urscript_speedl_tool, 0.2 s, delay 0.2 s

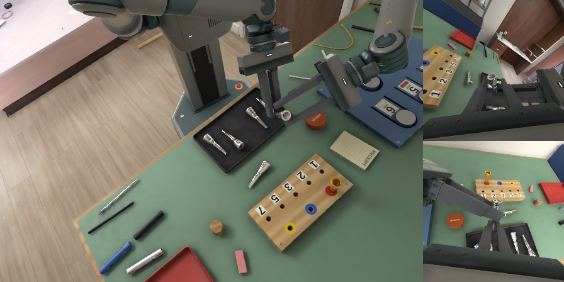R 66 615 425, 11 81 -57, -93 -12 -35, 10. L 88 587 397, -89 38 -26, -46 -67 58, 44. Camera 735, -15 86 49, 99 17 0

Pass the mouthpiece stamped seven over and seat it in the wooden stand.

speedl(in_tool([0.000, 0.000, 0.000, 0.00, 0.00, 0.00]), a=5) # right
rq_move(255) # right
speedl(in_tool([0.000, 0.000, 0.000, 0.00, 0.00, 0.00]), a=5) # left
rq_move(167) # left
